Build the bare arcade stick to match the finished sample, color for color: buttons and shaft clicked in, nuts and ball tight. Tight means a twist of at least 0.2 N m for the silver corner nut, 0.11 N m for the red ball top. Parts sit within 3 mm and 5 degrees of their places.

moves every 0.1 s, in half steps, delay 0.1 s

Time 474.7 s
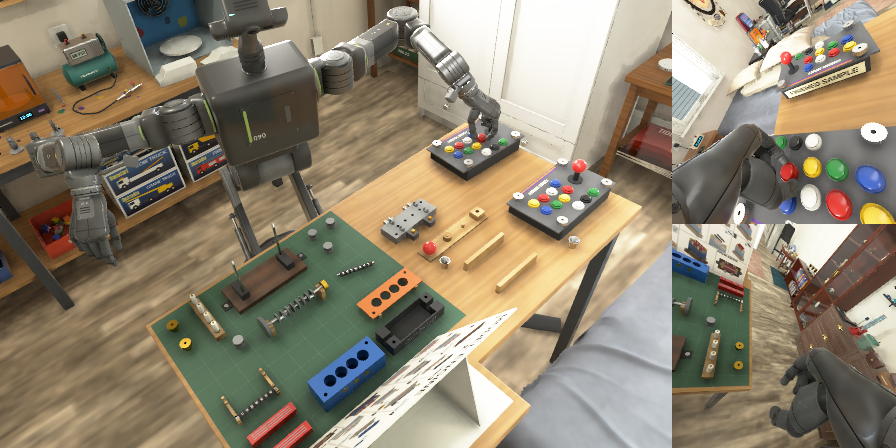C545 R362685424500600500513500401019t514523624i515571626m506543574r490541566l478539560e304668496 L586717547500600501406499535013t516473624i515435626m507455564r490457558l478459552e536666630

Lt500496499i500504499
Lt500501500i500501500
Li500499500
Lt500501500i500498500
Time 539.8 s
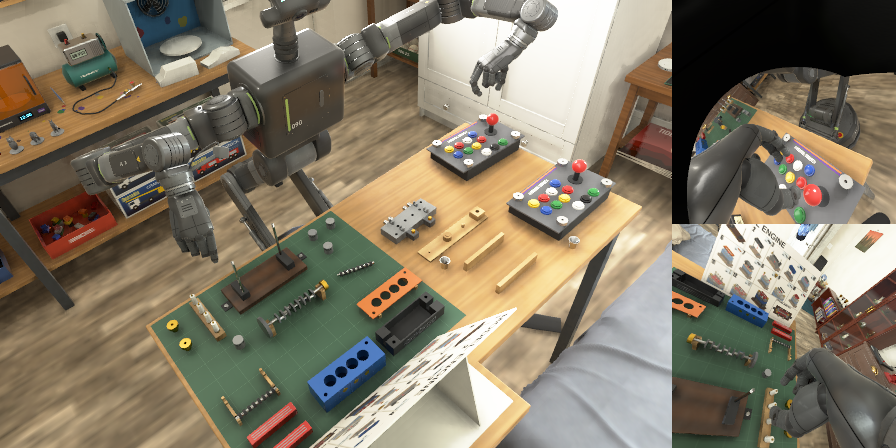C545 R415685422500600500537500407019t514523624i515571626m506543574r490541566l478539560e341668477 L589684559500600500598500522042t515482624i524425625m506425626r490459566l479461559e571647621

L491480503498462499500
L492484504500462500500
L493484503499462502500
L493486503499462502500
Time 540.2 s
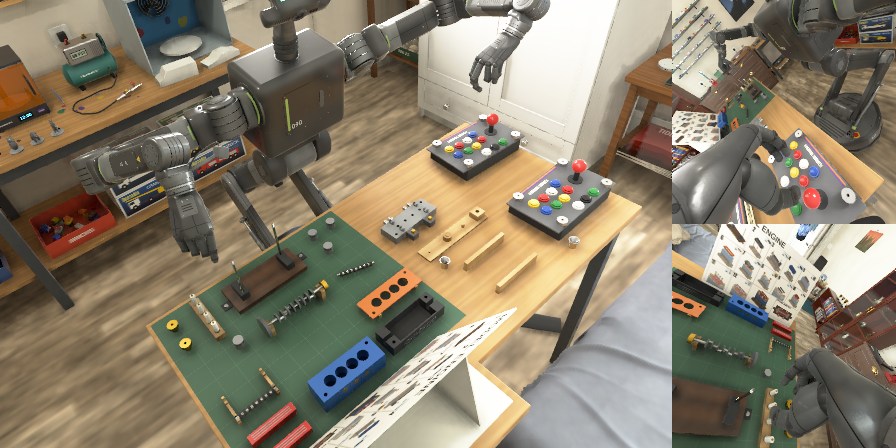C545 R415685422500600500537500407019t514523624i515571626m506543574r490541566l478539560e341668477 L587681560500600500588500547042t515482624i524425625m506425626r490459566l479461559e570652627

L493490503500462500500
L493492503500462500500
L494496501500462500500
L494498501500464500500
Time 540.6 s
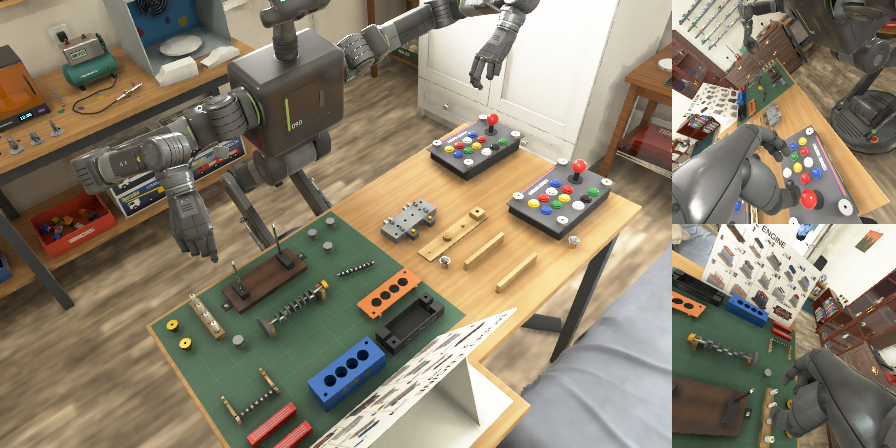C545 R415685422500600500537500407019t514523624i515571626m506543574r490541566l478539560e341668477 L586679560500600500572500569042t515482624i524425625m506425626r490459566l479461559e567657633

L497498501500478500500
hold
hold
hold
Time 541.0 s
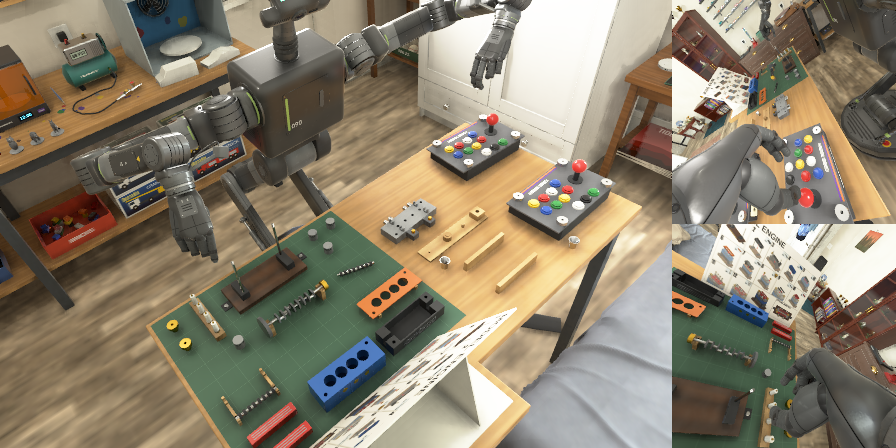C545 R415685422500600500537500407019t514523624i515571626m506543574r490541566l478539560e341668477 L586679560500600500562500578042t515482624i524425625m506425626r490459566l479461559e566660636

hold
hold
hold
hold
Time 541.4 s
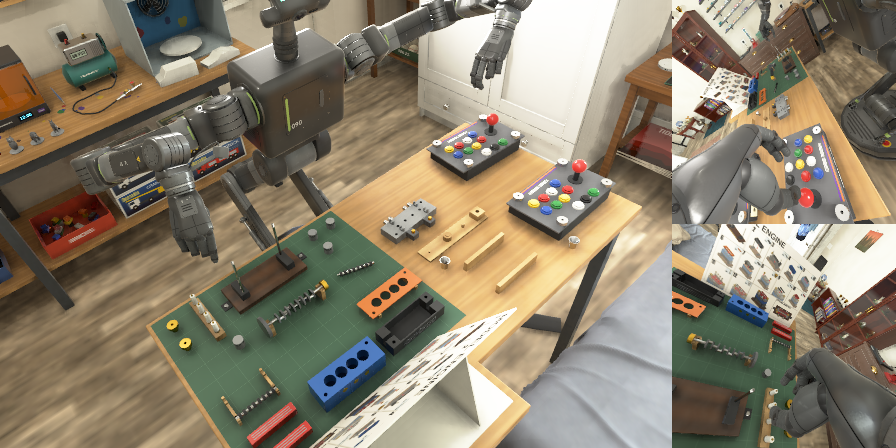C545 R415685422500600500537500407019t514523624i515571626m506543574r490541566l478539560e341668477 L586679560500600500562500578042t515482624i524425625m506425626r490459566l479461559e566660636

hold
hold
